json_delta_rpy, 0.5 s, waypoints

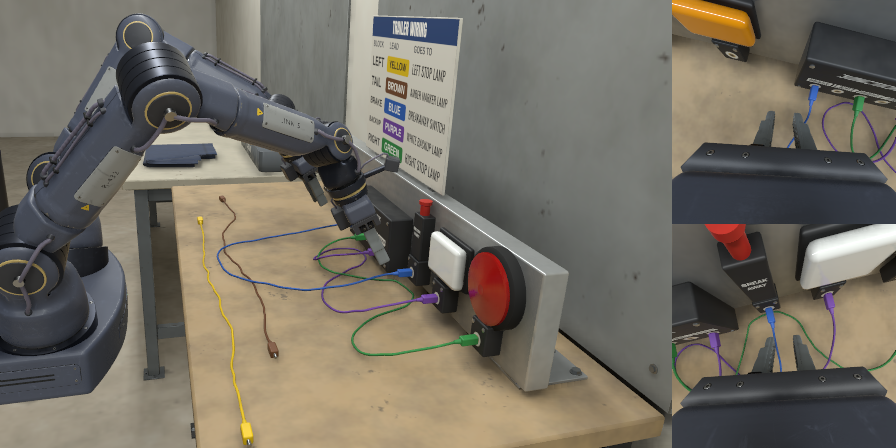R 632 -191 96, 46 -7 -88, -16 -99 0, 26. L 609 155 97, 46 7 -89, 14 -99 0, 26. Base. Camera 261 -1113 496, 28 90 -33, 96 -28 4

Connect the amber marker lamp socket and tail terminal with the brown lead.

{"right": {"position": {"x": -83.0, "y": -42.9, "z": 12.7}, "rotation": {"roll": 0.2, "pitch": 0.1, "yaw": -30.8}}, "left": {"position": {"x": -72.8, "y": 109.1, "z": 10.3}, "rotation": {"roll": -0.2, "pitch": 0.4, "yaw": 33.8}}, "base": {"forward": -0.1, "left": 0.0, "turn_left": 0.0}}
